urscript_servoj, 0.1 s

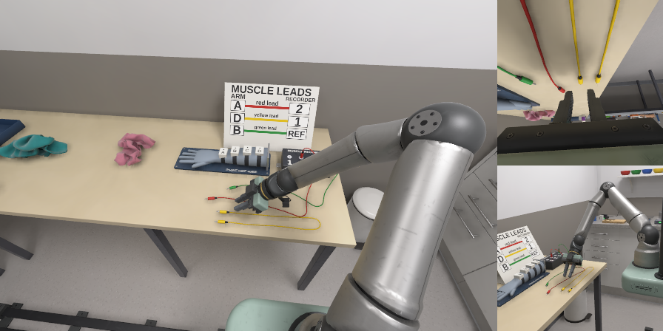R joints 29 46 47 127 48 20 49, 425 236 64, -2 72 -69, -100 -3 0, 23. Torso joints 506. Base. Head 6 47. Camera 12 158 717, 68 7 -73, 10 -99 0
servoj([0.5012, 0.8042, 0.8145, 2.2113, 0.8342, 0.3459, 0.8532])
rq_move(202)
set_torso([0.506])
set_base([0.000, 0.000, 0.0000])
set_head([0.1016, 0.8206])

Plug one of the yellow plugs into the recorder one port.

servoj([0.4754, 0.8484, 0.8227, 2.2009, 0.8453, 0.2986, 0.8389])
